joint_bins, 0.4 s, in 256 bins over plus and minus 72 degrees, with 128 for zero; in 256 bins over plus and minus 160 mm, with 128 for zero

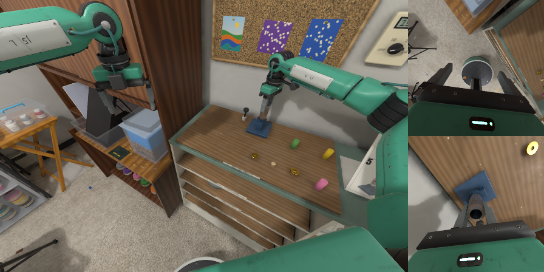R joints 99 53 -93 76 -86 95 -6, 675 -435 1002, -1 0 -100, -48 88 0, 35. L joints 117 31 -96 95 -67 96 -116, 570 120 1139, 0 0 -100, 0 -100 0, 110. Torso joints 584. Base. Camera 137 -18 1381, 72 -15 -68, -20 -98 0

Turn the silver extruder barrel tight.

126 128 130 128 126 128 65 107 128 128 128 128 128 128 128 255 128 128 128 128
